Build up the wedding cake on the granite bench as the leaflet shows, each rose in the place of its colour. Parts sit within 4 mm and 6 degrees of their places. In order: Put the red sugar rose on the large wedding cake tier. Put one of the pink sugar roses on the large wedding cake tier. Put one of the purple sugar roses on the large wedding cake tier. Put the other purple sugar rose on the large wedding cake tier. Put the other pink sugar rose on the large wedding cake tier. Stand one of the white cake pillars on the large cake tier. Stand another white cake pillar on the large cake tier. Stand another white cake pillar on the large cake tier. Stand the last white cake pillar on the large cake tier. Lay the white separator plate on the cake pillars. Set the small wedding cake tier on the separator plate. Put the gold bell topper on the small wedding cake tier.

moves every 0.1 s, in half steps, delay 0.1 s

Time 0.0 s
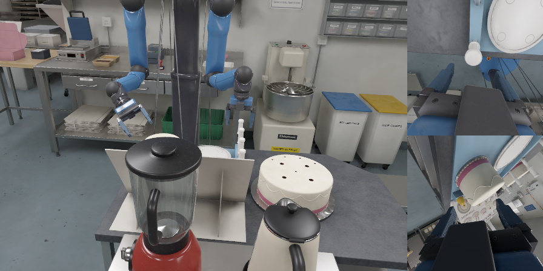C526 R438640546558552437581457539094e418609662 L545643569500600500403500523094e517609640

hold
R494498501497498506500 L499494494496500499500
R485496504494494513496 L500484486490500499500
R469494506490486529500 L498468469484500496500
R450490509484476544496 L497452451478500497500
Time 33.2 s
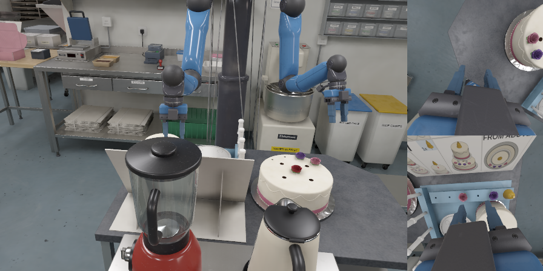C526 R474630499501598482400501499046e488597585 L642623540510593465404501472046e609609624

R428558498501512503500
R450564499501512503500
R474552499499508502500
R494532499499504502500
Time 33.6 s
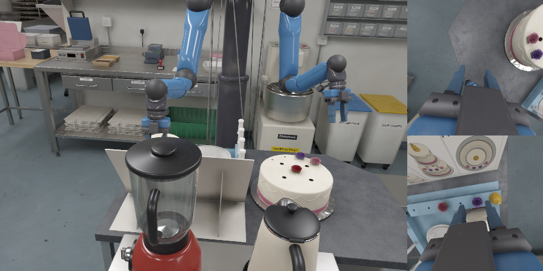C526 R459643499499599483400500509046e483596585 L641623540511593465404501472046e609609624

R502516501500502500500
hold
R502500501
hold
R500500500
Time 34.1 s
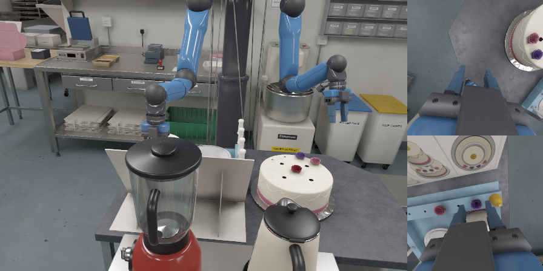C526 R459646499498598483400500510046e483597585 L642623540511593465404501472046e609609624

hold
R500500500
R502508505
R501516512
R500528513
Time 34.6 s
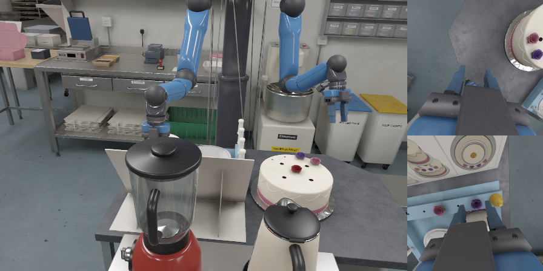C526 R460648499498598483400500510046e483597586 L642623540511593466404501472046e609609624

R499540511
R500544504
R500542500
R500536500
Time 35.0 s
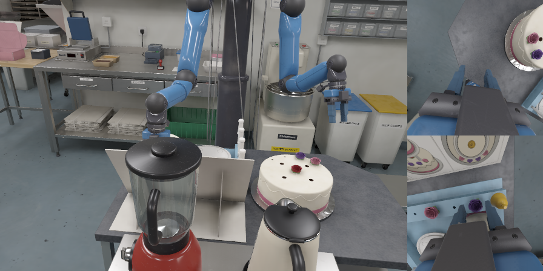C526 R460656501499598483400500510046e483598588 L642623540511593465404501472046e609609624

R499526502500500500474
R499512502
R502504501
hold
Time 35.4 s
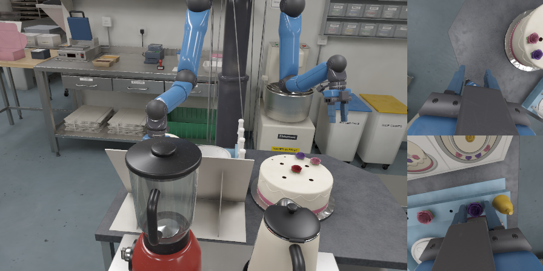C526 R459661501499599483400500510035e483598588 L642623540511593466404501472046e609609624

R500500500
hold
hold
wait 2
R500488500
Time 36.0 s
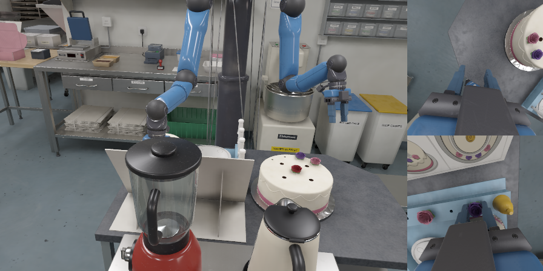C526 R460661501499598483400500510031e483598588 L642623540511593465404501472046e609609624

R500474500
R502462501
R502450501
R508434502
